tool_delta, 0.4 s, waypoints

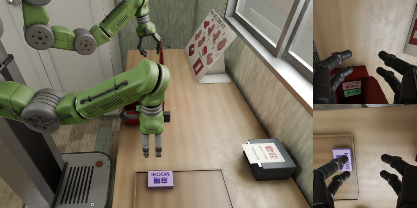R -14 531 429, 0 100 1, -3 -1 100, 63, tips 18 -39 146, 18 39 147, -18 39 146, -18 -39 147. L -26 487 991, 22 97 -6, 97 -22 3, 50, tips 19 33 147, 18 -33 147, -18 -33 147, -18 33 147. Base. Camera 646, 0 65 76, 100 0 0

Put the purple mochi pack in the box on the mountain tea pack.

R475429506501500500501t500500500i500500499m500500500r500500500 L499500500500500500501t500500500i500500500m500500500r500500500 B500500500
